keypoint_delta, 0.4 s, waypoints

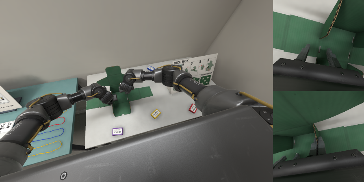R -90 682 459, -12 87 47, 97 0 25, 2. L -210 729 381, -7 92 38, 97 -3 24, 55. Base. Camera 764, 0 84 55, 100 0 0

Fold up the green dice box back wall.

R501511490503494513495494511 L484460418542471522546503524 B500500500
